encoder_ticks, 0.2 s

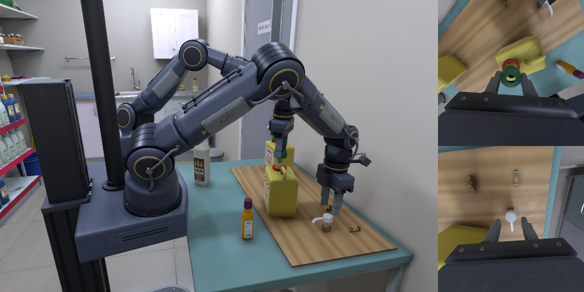R joints 15 48 8 77 -32 55 19, 562 -304 97, 0 0 -100, -19 -98 0, 44. L joints -49 62 -27 61 7 71 157, 516 -103 211, 0 0 -100, -80 -60 0, 43. Torso joints 580. Base. Camera -13 -802 522, 37 87 -32, 92 -39 0
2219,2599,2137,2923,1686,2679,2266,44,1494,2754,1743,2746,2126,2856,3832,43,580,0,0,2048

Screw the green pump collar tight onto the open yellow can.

2218,2599,2136,2923,1686,2679,2267,44,1495,2759,1744,2748,2127,2847,3832,36,580,0,0,2048
